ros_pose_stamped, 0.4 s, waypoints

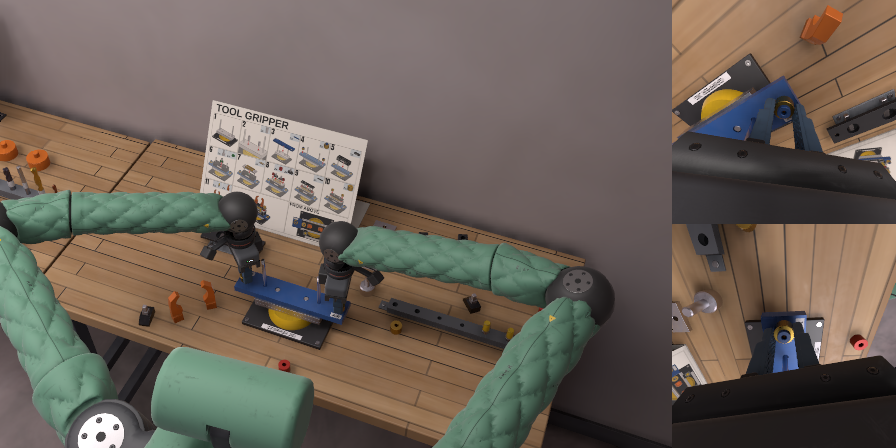R 654 63 100, 0 0 -100, -98 -18 0, 24. L 653 300 99, 0 0 -100, 70 72 0, 24. Base. Camera -379 -325 1566, 63 24 -74, 36 -93 0
right_pose: {position: {x: 0.6537, y: 0.0631, z: 0.0997}, orientation: {x: -0.769, y: 0.639, z: 0.000, w: 0.000}}
right_gripper: {position: 0.0241}
left_pose: {position: {x: 0.6535, y: 0.2996, z: 0.0990}, orientation: {x: 0.377, y: 0.926, z: -0.001, w: 0.001}}
left_gripper: {position: 0.0240}
base: {forward: 0.0000, left: 0.0000, turn_left: 0.000}

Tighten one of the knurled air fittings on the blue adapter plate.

right_pose: {position: {x: 0.6537, y: 0.0630, z: 0.0971}, orientation: {x: -0.774, y: 0.633, z: 0.000, w: -0.001}}
right_gripper: {position: 0.0391}
left_pose: {position: {x: 0.6539, y: 0.2996, z: 0.0987}, orientation: {x: 0.369, y: 0.930, z: -0.002, w: 0.000}}
left_gripper: {position: 0.0390}
